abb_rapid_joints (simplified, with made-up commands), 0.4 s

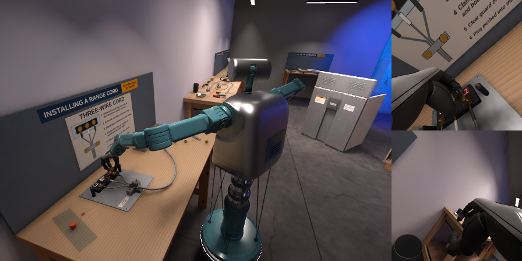R joints 43 109 -93 122 -71 -45 164, 376 -498 132, 65 2 -76, 76 -16 64, 18, tips 17 23 106, 17 70 108, 6 44 75. L joints 31 91 -51 87 62 -36 50, 424 638 67, 0 0 -100, -82 -57 0, 16, tips 15 -30 124, 24 -60 125, 6 -61 125. Torso joints 344. Base. Camera -474 868 723, 65 -61 -45, -67 -74 4
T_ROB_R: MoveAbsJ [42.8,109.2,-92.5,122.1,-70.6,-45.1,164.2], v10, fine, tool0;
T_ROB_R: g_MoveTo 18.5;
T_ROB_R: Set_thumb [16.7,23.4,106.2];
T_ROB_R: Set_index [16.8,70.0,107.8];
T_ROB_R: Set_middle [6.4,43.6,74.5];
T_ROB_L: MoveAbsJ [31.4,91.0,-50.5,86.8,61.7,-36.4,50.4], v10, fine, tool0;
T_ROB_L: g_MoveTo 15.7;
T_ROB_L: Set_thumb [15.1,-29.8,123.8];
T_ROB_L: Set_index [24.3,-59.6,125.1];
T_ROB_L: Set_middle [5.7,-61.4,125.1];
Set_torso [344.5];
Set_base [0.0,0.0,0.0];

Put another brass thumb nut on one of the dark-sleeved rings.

T_ROB_R: Set_thumb [16.7,23.5,106.1];
T_ROB_R: Set_index [16.7,69.9,107.8];
T_ROB_R: Set_middle [6.4,43.7,74.6];
T_ROB_L: MoveAbsJ [31.1,90.9,-50.8,86.5,63.1,-34.6,47.2], v20, fine, tool0;
T_ROB_L: g_MoveTo 0.8;
T_ROB_L: Set_thumb [17.2,-43.9,119.7];
T_ROB_L: Set_index [21.8,-50.8,121.8];
T_ROB_L: Set_middle [6.3,-55.6,122.7];
